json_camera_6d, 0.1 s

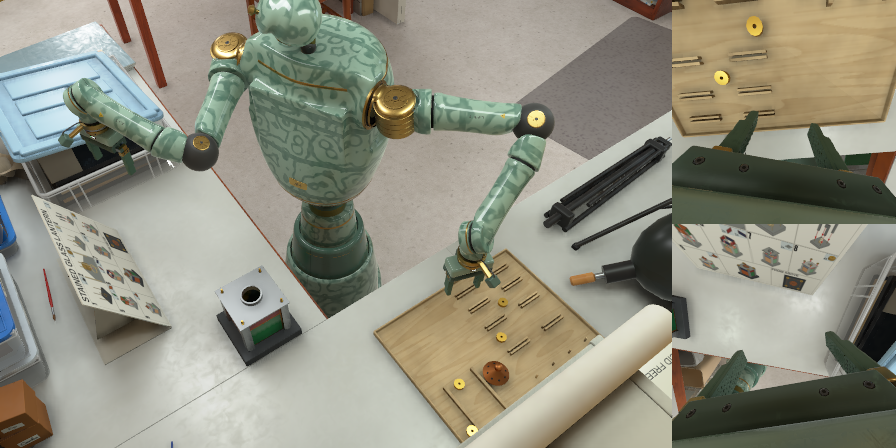R -585 -163 1477, 3 64 77, -87 -37 33, 110. L 329 162 1456, 2 63 77, -96 22 -16, 70. Base. Camera 2142, -2 -64 -77
{"right": {"position": [-0.585, -0.163, 1.477], "rotation": [-0.497, 0.678, -0.542, -0.867, -0.369, 0.333], "gripper": 0.110}, "left": {"position": [0.329, 0.162, 1.456], "rotation": [0.269, 0.742, -0.614, -0.963, 0.221, -0.156], "gripper": 0.070}, "base": [0.000, 0.000, 0.000]}

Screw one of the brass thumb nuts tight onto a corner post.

{"right": {"position": [-0.585, -0.163, 1.476], "rotation": [-0.497, 0.678, -0.542, -0.867, -0.370, 0.333], "gripper": 0.110}, "left": {"position": [0.392, 0.164, 1.467], "rotation": [0.432, 0.692, -0.578, -0.901, 0.346, -0.260], "gripper": 0.070}, "base": [0.000, 0.000, 0.000]}
